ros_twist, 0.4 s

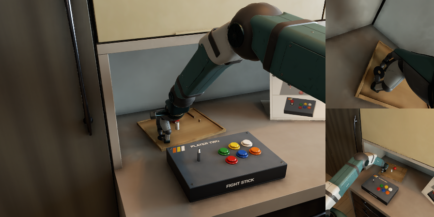R 779 -139 2, 3 10 -99, 94 -35 0, 19, tips 16 22 106, 17 68 107, 6 44 72. Camera 78 362 519, 73 -53 -42, -60 -80 -4

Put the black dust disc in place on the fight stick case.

twist: {linear: {x: 0.000, y: 0.000, z: 0.030}, angular: {x: 0.00, y: 0.00, z: 0.00}}
gripper: {position: 0.003}
thumb: {thumb_x: 0.000, thumb_y: 0.000, thumb_z: 0.000}
index: {index_x: 0.000, index_y: -0.003, index_z: -0.002}
middle: {middle_x: 0.000, middle_y: 0.000, middle_z: -0.009}
